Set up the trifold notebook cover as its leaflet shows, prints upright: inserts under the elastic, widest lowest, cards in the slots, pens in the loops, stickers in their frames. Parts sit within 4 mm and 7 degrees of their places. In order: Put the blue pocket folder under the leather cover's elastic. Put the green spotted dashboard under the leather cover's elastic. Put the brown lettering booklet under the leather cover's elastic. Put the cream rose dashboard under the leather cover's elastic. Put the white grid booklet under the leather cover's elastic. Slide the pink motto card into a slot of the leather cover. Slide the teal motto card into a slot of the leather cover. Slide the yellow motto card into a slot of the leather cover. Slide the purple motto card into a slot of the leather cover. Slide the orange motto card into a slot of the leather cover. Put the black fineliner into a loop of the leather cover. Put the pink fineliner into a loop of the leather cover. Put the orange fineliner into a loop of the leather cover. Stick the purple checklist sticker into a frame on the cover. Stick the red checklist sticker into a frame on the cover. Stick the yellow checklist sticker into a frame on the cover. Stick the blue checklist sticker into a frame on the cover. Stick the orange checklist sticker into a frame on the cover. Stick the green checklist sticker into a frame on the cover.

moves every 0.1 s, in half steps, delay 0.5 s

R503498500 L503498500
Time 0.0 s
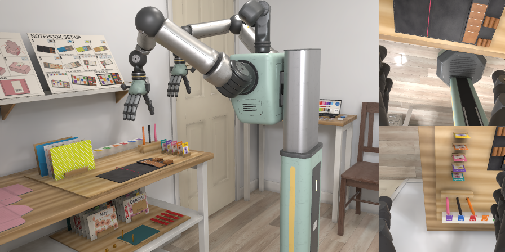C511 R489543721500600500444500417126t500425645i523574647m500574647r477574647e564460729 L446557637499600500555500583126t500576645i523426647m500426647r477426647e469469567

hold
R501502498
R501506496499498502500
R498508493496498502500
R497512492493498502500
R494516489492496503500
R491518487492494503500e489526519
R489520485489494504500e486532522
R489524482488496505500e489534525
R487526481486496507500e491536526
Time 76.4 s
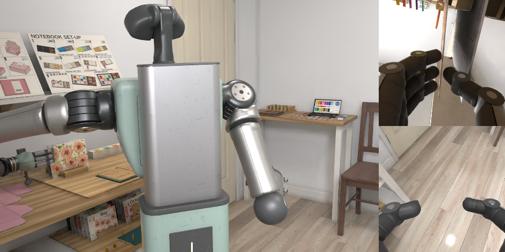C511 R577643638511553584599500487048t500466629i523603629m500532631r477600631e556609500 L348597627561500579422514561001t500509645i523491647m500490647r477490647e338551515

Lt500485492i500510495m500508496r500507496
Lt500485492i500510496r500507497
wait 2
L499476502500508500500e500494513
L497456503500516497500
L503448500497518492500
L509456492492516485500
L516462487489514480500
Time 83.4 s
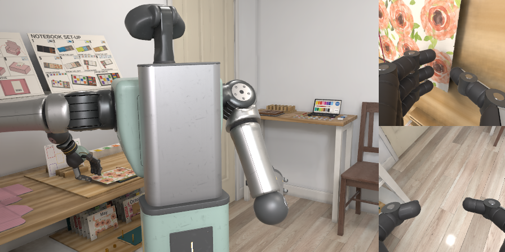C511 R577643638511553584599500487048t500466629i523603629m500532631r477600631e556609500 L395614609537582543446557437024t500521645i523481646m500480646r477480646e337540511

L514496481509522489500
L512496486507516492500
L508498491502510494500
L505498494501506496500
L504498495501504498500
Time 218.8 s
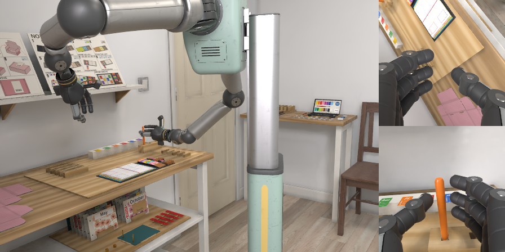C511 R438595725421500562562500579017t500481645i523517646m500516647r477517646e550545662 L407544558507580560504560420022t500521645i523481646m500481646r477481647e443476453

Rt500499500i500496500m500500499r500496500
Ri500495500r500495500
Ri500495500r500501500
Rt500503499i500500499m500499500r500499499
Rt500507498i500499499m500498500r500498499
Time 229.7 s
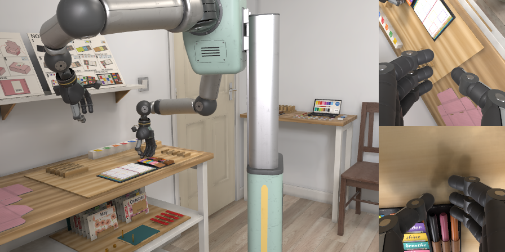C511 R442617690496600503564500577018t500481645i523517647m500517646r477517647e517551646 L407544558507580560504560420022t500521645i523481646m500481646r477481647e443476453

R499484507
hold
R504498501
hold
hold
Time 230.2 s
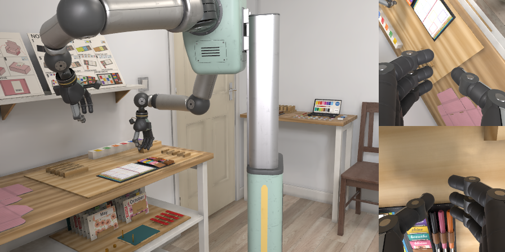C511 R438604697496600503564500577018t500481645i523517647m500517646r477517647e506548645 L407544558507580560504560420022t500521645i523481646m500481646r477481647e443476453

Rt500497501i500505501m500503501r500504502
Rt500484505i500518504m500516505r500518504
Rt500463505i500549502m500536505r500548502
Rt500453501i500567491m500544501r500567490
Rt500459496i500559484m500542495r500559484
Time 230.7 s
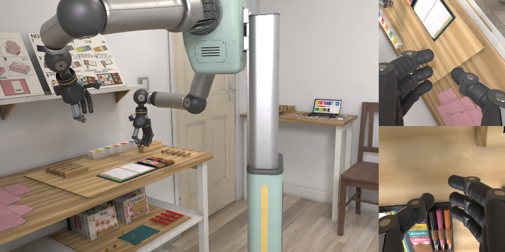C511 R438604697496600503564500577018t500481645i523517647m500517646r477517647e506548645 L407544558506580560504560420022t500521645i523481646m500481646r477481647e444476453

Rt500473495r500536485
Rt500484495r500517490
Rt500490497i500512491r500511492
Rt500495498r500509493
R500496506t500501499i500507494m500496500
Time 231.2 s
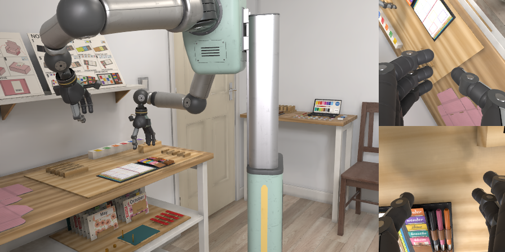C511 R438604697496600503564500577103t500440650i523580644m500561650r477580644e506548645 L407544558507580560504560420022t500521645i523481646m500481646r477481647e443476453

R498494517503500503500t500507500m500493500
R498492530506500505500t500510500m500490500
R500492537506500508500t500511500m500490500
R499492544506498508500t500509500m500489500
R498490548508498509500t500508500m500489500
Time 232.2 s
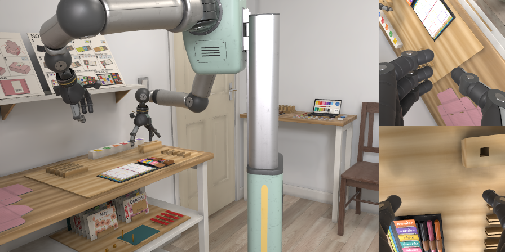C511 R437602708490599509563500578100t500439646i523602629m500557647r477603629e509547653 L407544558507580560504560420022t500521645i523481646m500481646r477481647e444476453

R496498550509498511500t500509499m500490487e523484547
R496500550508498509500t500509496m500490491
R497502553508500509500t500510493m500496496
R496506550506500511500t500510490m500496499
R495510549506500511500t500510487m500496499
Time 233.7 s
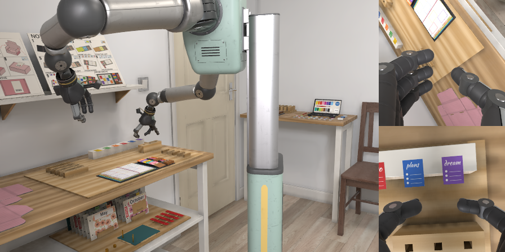C511 R431606750465590528562500579042t500466632i523603629m500525630r477603629e518536679 L407544558506580560504560420022t500521645i523481646m500481646r477481647e443476453

Ri500501499
hold
hold
hold
hold
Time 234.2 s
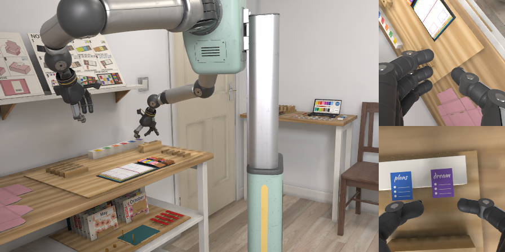C511 R431608754464588529562500579037t500471629i523601630m500525630r477603629e517535681 L407544558506580560504560420022t500521645i523481646m500481646r477481647e444476453

R503496497
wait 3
R495512506500500503500m500499500
R491526513t500502499i500496503m500497499r500498502
R492524512t500500499i500500501m500499500r500499500
R496512505t500501500
R500504500m500501501r500502498
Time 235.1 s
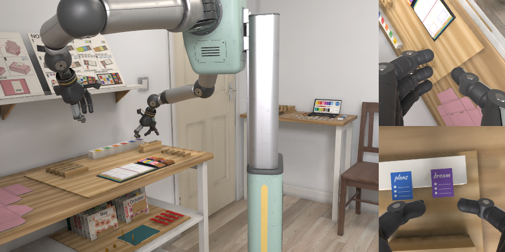C511 R431607754464588529562499579036t500472629i523603629m500525630r477603629e518535681 L407544558507580560504560420022t500521645i523481646m500481646r477481647e443476453

hold
Rr500504496
Rt500502500m500498500r500503497
Rt500505500m500495500
Rt500505500m500495500
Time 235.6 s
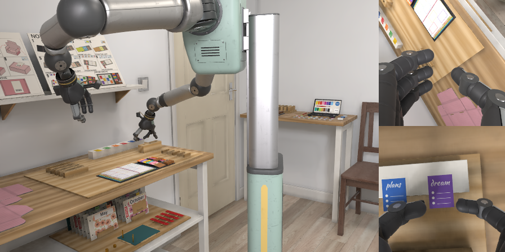C511 R429613756463588529562500579034t500473629i523602630m500524630r477599632e513533682 L407544558507580560504560420022t500521645i523481646m500481646r477481647e443476453

Rt500504500m500495500r500503497
Rt500503500
Rt500503500m500499500
Rt500501500
Rt500500499i500498502m500497499r500502498
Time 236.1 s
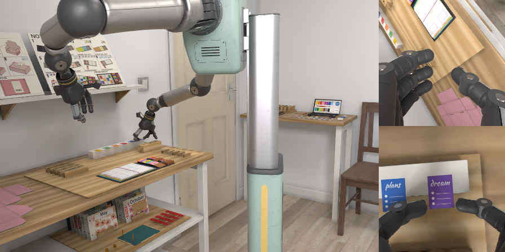C511 R429613756463588529562500579029t500475629i523602629m500522631r477600632e513533682 L407544558506580560504560420022t500521645i523481646m500481646r477481647e444476453

Ri500496503r500501499
Rt500500499i500495504m500495499r500499500
Rt500501499i500495504m500496499
Ri500496503r500501499
Ri500496503
hold
R504490495i500498502
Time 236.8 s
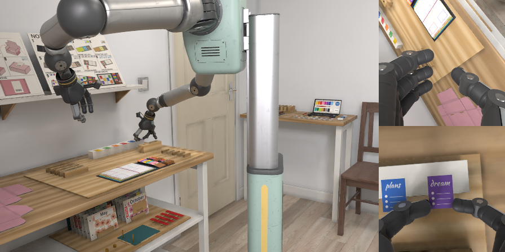C511 R429613756463588529562500578024t500478629i523599632m500519631r477597634e513533682 L407544558507580560504560420022t500521645i523481646m500481646r477481647e443476453

R505480491
R504476471498500499500e518510494
R505478449495500496500
R503480429497500495500
R501480413497500492500
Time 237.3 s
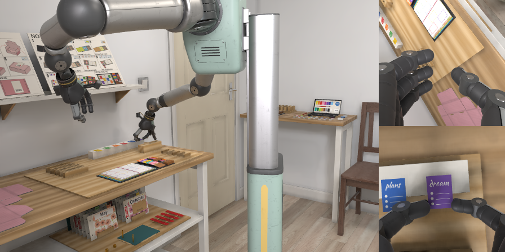C511 R429612756463588529562500579023t500477629i523594636m500518631r477594636e514533682 L407544558507580560504560420022t500521645i523481646m500481646r477481647e444476453

R500482402497500492500
R500484399494502492500
R501486395494502492500e505526454
R499486394495500490500
R500488397495500490500
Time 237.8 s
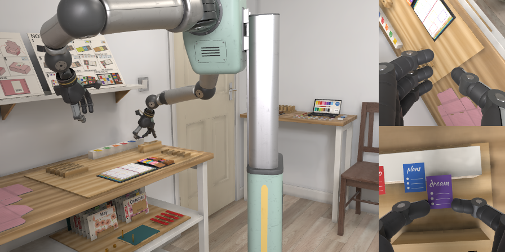C511 R430607743466590528562500578023t500477629i523593637m500518631r477594636e521540675 L407544558507580560504560420022t500521645i523481646m500481646r477481647e444476453

R498490395495500490500
R498492392495500490500
R500496397494500492500
R500502397494500492500
R500506397495502490500
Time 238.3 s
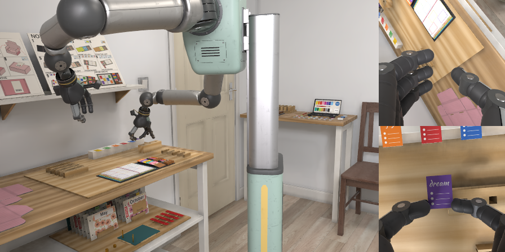C511 R430603715473593524563498578023t500477629i523593637m500518631r477594636e523547661 L407544558507580560504560420022t500521645i523481646m500481646r477481647e443476453

R501510395495500490500
R501512395495500490500
R499514394494500492500
R498514398494500492500
R500514397495500490500
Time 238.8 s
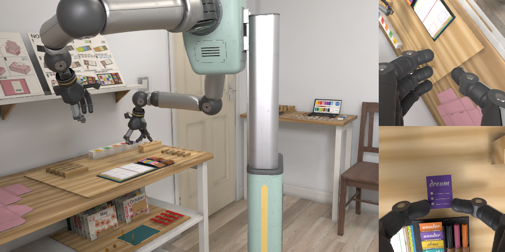C511 R429603686481596520563496578023t500477629i523593637m500518631r477594636e524552648 L407544558507580560504560420022t500521645i523481646m500481646r477481647e443476453

R500514399495502490500
R500516397494502492500
R500516397494500492500
R501516395494500492500
R501514401494500492500
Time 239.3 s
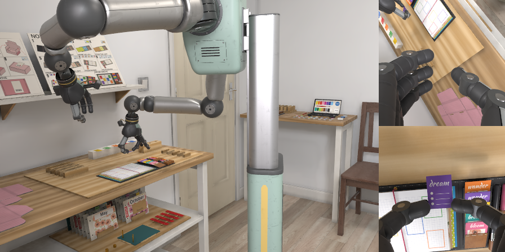C511 R429607657490598516562494578023t500477629i523593637m500518631r477594636e523553641 L407544558507580560504560420022t500521645i523481646m500481646r477481647e443476453

R503510420495500493500
R502508446497500495500
R502506464
R503502479498500499500
R502500491
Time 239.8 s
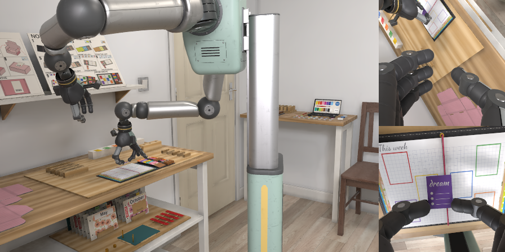C511 R429611628498599511563492578023t500477629i523593637m500518631r477594636e518553634 L407544558507580560504560420022t500521645i523481646m500481646r477481647e443476453

hold
R502498501
hold
hold
hold
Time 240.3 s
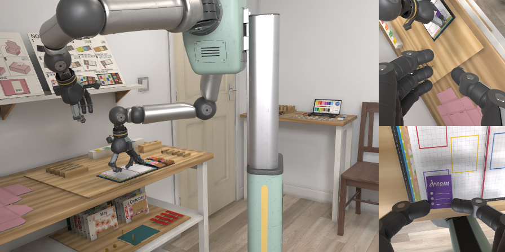C511 R429613616502600509562491578023t500477629i523593637m500518631r477594636e515552630 L407544558507580560504560420022t500521645i523481646m500481646r477481647e443476453

R503500503
R502500504
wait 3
R502506501
R502514501
R502516501
R502514501
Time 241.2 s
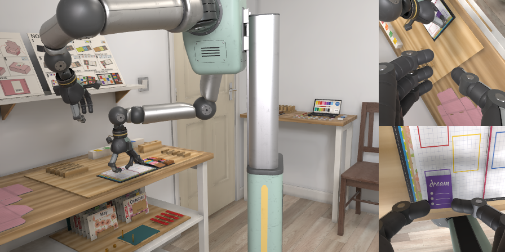C511 R429613616502600509562492578023t500477629i523593637m500518631r477594636e515552630 L407544558507580560504560420022t500521645i523481646m500481646r477481647e443476453

R504512501
R504508501
R506508500
R504508501t500501500r500502498
Rm500499500r500501499
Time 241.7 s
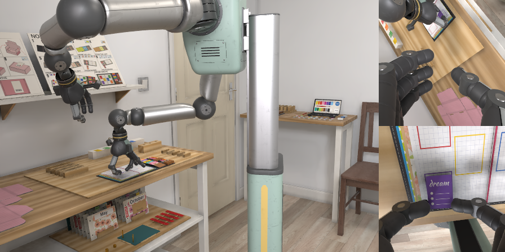C511 R429617616502600509563491578023t500477629i523593637m500518631r477594636e515552631 L407544558507580560504560420022t500521645i523481646m500481646r477481647e443476453

Rt500499500m500501500r500501500
hold
Rt500498500m500502500
Rt500496500i500504497m500505500r500505496
Ri500507495m500505500r500507495
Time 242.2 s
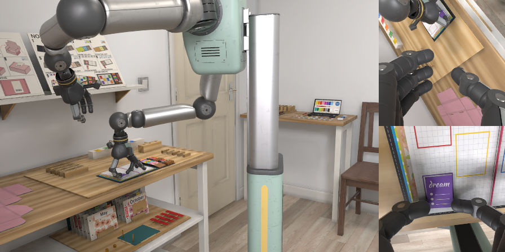C511 R429619616502600509563491578023t500477629i523593637m500518631r477593637e515552632 L407544558507580560504560420022t500521645i523481646m500481646r477481647e443476453

Rt500498500i500507494r500507495
Ri500505495r500504496
Ri500504497r500503498
Ri500504496
hold
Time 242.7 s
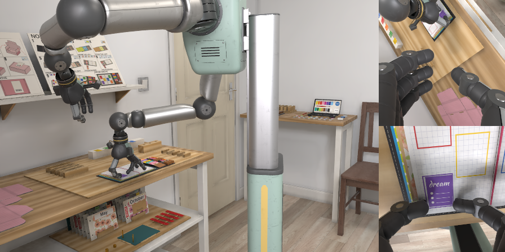C511 R429619616502600509563492578030t500474629i523596634m500522631r477597634e515552632 L407544558507580560504560420022t500521645i523481646m500481646r477481647e443476453

Ri500502498r500501499
R503492503
R503486505
R505488515503500500500
R506494524506500500500
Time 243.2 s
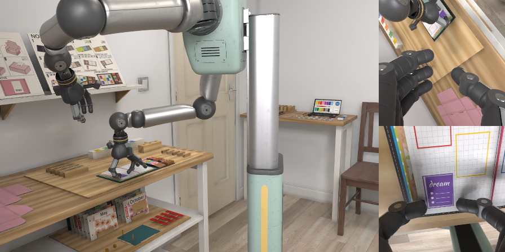C511 R429619616502600509563492578033t500473629i523601630m500524631r477602630e515552632 L407544558507580560504560420022t500521645i523481646m500481646r477481647e443476453

R506498529506500500500
R506500529504500501500
hold
R503498505
hold
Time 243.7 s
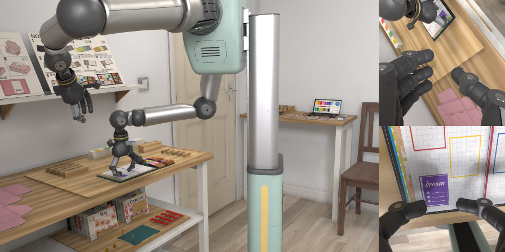C511 R430617619502599511562490577033t500473629i523602629m500524631r477602629e516552633 L407544558507580560504560420022t500521645i523481646m500481646r477481647e443476453

hold
R502506501
R503510503
R503510503
R502506501
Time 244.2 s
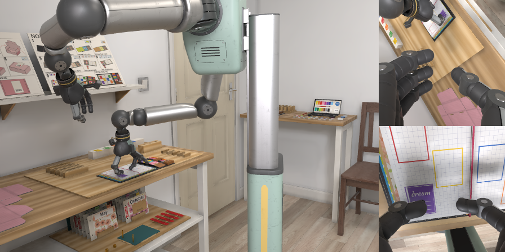C511 R430617623502599513563488577033t500473629i523602629m500524631r477602629e517552635 L407544558507580560504560420022t500521645i523481646m500481646r477481647e443476453

R502504501
R503506503
R503506503
R503504503501500498500
hold
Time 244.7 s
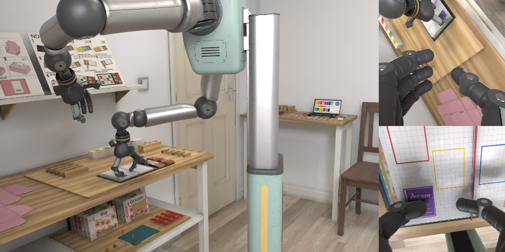C511 R430619623502599513562488577033t500474629i523602629m500524631r477602629e516552636 L407544558507580560504560420022t500521645i523481646m500481646r477481647e443476453

hold
R503498508t500497501m500502499
R503490515502500501500t500497502
R500480534502500504500t500497501
R495472551502500507500t500499500m500501500
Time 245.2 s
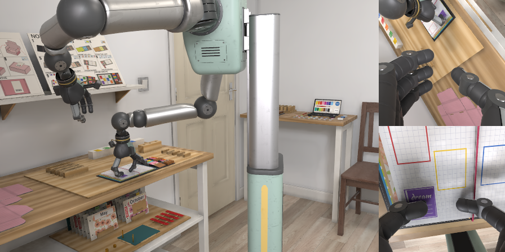C511 R430619623502599513562488577032t500474628i523602629m500524631r477602629e516552636 L407544558507580560504560420022t500521645i523481646m500481646r477481647e443476453

R493468566503498508500
R493466576505498510500
R491466587505500512500
R490468591505500512500
R490470594505498512500
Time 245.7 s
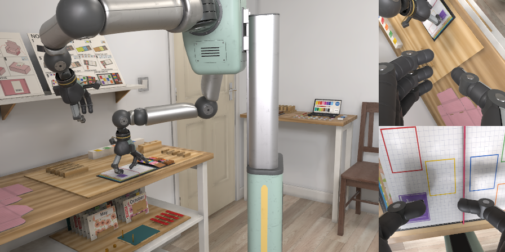C511 R429616630499599514563489577036t500472629i523602629m500526630r477602629e518552638 L407544558507580560504560420022t500521645i523481646m500481646r477481647e443476453

R490472594505498512500
R490478597505500512500
R488484596506500511500
R487490597505500510500
R487496597505500510500
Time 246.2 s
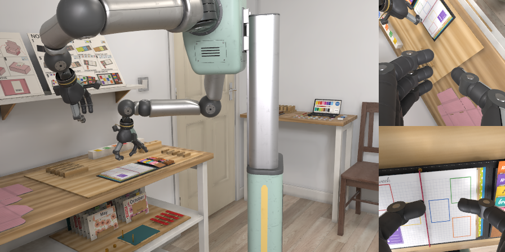C511 R426607653489598519562493578036t500472629i523602629m500526630r477602629e522552644 L407544558507580560504560420022t500521645i523481646m500481646r477481647e443476453

R489500599505500510500
R488504596505498510500
R490506597504498511500
R489506599504500511500
R488506596505500510500
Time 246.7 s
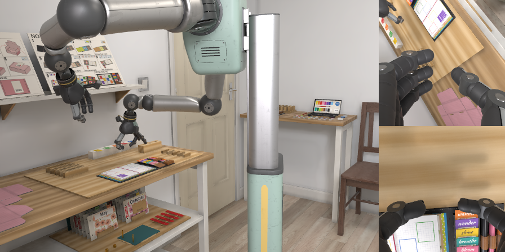C511 R422604680479595523563495578036t500472629i523602629m500526630r477602629e522551651 L407544558507580560504560420022t500521645i523481646m500481646r477481647e443476453

R489506599505500510500
R487508597505500510500e475474547
R487508595505498510500e474472549
R491504574e476476537
R495502554503500505500e481482526
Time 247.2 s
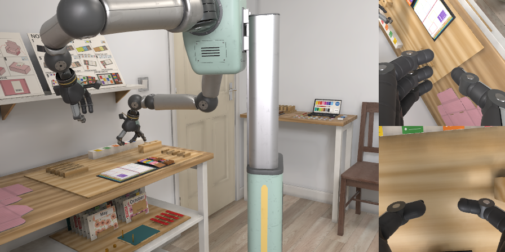C511 R418605706470592526562498578036t500472629i523602629m500526630r477602629e518548659 L407544558506580560504560420022t500521645i523481646m500481646r477481647e443476453

R498500533e488486516
R500500518
R501498508
hold
hold
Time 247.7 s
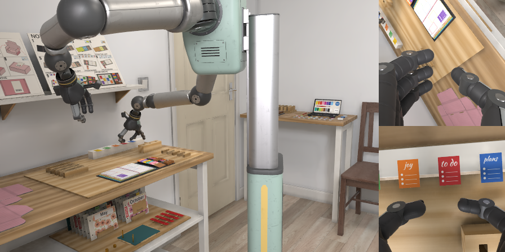C511 R414607729464589528561500579036t500472629i523602629m500526630r477602629e512542669 L407544558507580560504560420022t500521645i523481646m500481646r477481647e444476453

hold
hold
hold
R503498497
R501498496
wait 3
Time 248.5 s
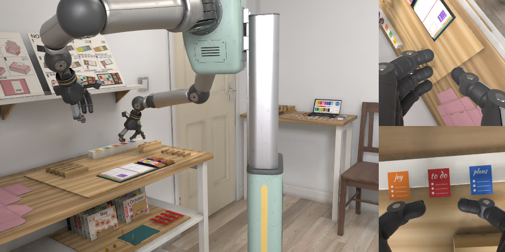C511 R414608732464589529562500579036t500472629i523602629m500526630r477602629e511540670 L407544558507580560504560420022t500521645i523481646m500481646r477481647e444476453

R495512506500500503500t500501500m500499500
R488524514
R490522512
R496514505t500501500
R500506500
hold
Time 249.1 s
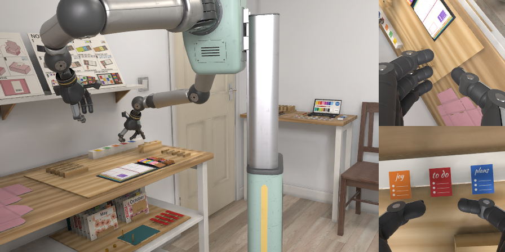C511 R414608731463588529562500579036t500472629i523602629m500526630r477602629e511540670 L407544558507580560504560420022t500521645i523481646m500481646r477481647e444476453

hold
Rt500501500m500499500
R501498498t500505500m500495500
hold
Rm500495500
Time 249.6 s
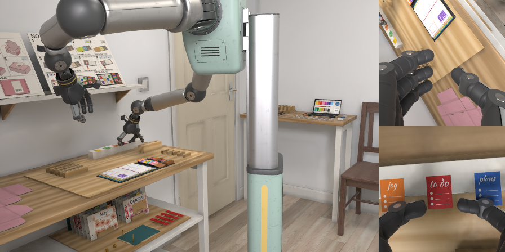C511 R411613734463588529562500579034t500473629i523602629m500525630r477602629e507539671 L407544558507580560504560420022t500521645i523481646m500481646r477481647e444476453

Rt500503500m500496500
Rt500498500m500499500
Rt500499499i500497503m500499499r500497503
Rt500501499i500495505m500497499r500496504
Ri500494505r500495505
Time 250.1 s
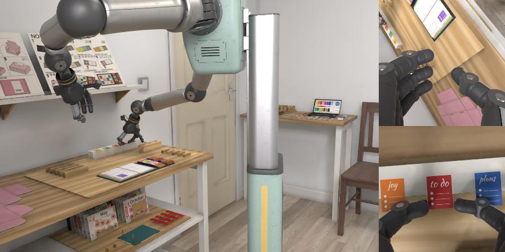C511 R411613733463588529562500579026t500477629i523602629m500521630r477602629e507539671 L407544558507580560504560420022t500521645i523481646m500481646r477481647e444476453

Ri500497502r500495504
Ri500498501r500498502
Rt500502499i500497502
Rr500499501
Ri500497502r500499500
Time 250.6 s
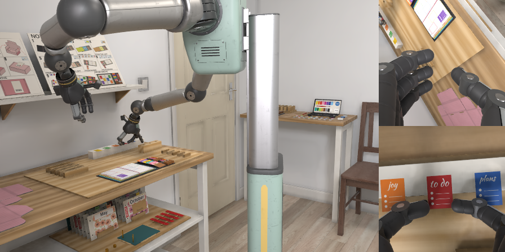C511 R411613734463588529562500579024t500477629i523598633m500518630r477599632e507539671 L407544558507580560504560420022t500521645i523481646m500481646r477481647e444476453

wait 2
R504490495
R506480490
R506478471498502499500
R505476449497502495500
R505476430497500492500
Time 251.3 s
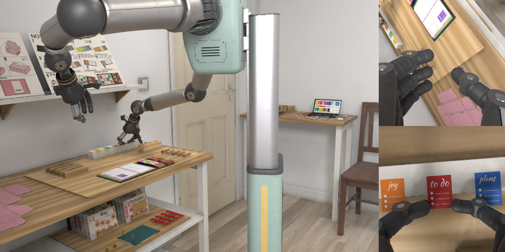C511 R411613733463588529562500579024t500477629i523593636m500518630r477593637e507539671 L407544558507580560504560420022t500521645i523481646m500481646r477481647e444476453

R504476416495500490500
R503478405494502489500e503518466
R502480396494500489500e499516465
R502486396492500488500e496514462
R502490393492500488500
